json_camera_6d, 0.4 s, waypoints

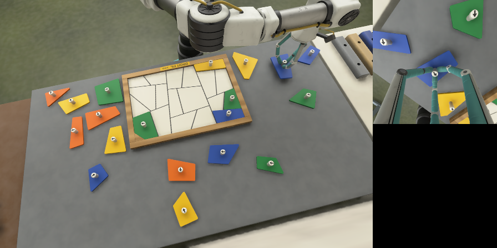R 404 -253 808, 4 38 92, -89 44 -14, 11, tips 0 -12 199, 11 6 199, -10 5 199. Base. Camera 700, -4 -38 -92
{"arm": {"position": [0.404, -0.253, 0.808], "rotation": [0.458, 0.816, -0.352, -0.888, 0.436, -0.145], "gripper": 0.011, "thumb": [0.000, -0.012, 0.199], "index": [0.011, 0.006, 0.199], "middle": [-0.010, 0.005, 0.199]}, "base": [0.000, 0.000, 0.000]}

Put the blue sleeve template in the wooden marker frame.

{"arm": {"position": [0.404, -0.261, 0.788], "rotation": [0.459, 0.816, -0.352, -0.888, 0.437, -0.145], "gripper": 0.000, "thumb": [0.000, -0.007, 0.197], "index": [0.004, 0.002, 0.197], "middle": [-0.004, 0.002, 0.197]}, "base": [0.000, 0.000, 0.000]}
